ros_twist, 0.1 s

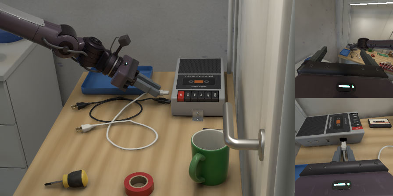R 510 -680 842, 0 -83 -56, -100 0 0, 18. L 421 47 1239, 39 -92 -7, -92 -39 -4, 110. Camera -554 -837 1427, 86 15 -49, 13 -99 -7

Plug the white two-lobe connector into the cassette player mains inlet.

right_twist: {linear: {x: 0.003, y: -0.022, z: -0.011}, angular: {x: 0.00, y: 0.00, z: 0.00}}
right_gripper: {position: 0.000}
left_twist: {linear: {x: 0.000, y: 0.000, z: 0.000}, angular: {x: 0.00, y: 0.00, z: 0.00}}
left_gripper: {position: 0.110}
